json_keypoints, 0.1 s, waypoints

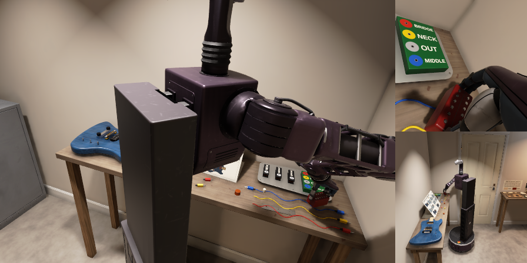R 536 -120 82, 0 0 -100, 97 -24 0, 66, tips 13 0 105, 20 79 106, 5 79 105, -8 35 48, -18 34 43. Base. Camera -259 -413 657, 50 75 -44, 85 -53 7
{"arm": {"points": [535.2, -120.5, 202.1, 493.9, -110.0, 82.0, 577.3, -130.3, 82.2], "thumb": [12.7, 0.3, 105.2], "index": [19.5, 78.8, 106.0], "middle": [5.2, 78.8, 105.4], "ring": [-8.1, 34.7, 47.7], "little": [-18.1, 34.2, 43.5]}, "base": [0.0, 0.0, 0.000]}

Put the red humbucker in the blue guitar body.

{"arm": {"points": [529.4, -116.7, 279.8, 495.4, -107.9, 159.7, 564.6, -124.7, 159.9], "thumb": [13.5, 20.2, 105.1], "index": [18.9, 69.6, 106.8], "middle": [5.2, 67.0, 104.5], "ring": [-8.1, 34.9, 47.3], "little": [-17.8, 34.3, 43.4]}, "base": [0.1, 0.0, 0.001]}
